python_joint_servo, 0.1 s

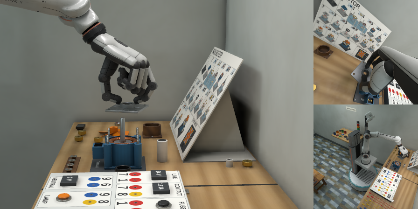R joints -32 -4 106 -41 57 31, 550 244 140, 0 0 -100, 100 -3 0, 16, tips 24 40 155, 26 90 157, 9 64 89, -14 60 80, -31 60 72. Torso joints 302. Base. Camera 672 -1045 390, -4 98 -19, 100 4 0
arm.servo_j([-0.563, -0.076, 1.855, -0.723, 1.002, 0.534])
arm.gripper.move(0.016)
arm.move_thumb(0.024, 0.040, 0.155)
arm.move_index(0.026, 0.090, 0.157)
arm.move_middle(0.009, 0.064, 0.089)
arm.move_ring(-0.014, 0.060, 0.080)
arm.move_little(-0.031, 0.060, 0.072)
torso.move(0.302)
base.move(0.000, 0.000, 0.000)

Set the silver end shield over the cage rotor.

arm.servo_j([-0.427, -0.160, 1.889, -0.501, 0.942, 0.173])
arm.gripper.move(0.001)
arm.move_thumb(0.026, 0.057, 0.148)
arm.move_index(0.028, 0.074, 0.149)
arm.move_ring(-0.014, 0.061, 0.080)
